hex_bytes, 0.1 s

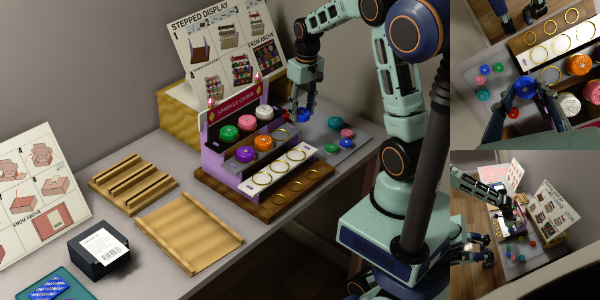R 228 1032 1547, 0 100 0, -82 0 -57, 54. Base. Camera 1206, -1 61 79, 100 1 0

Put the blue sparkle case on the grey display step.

7DE8E27E88087F577FA35800800800
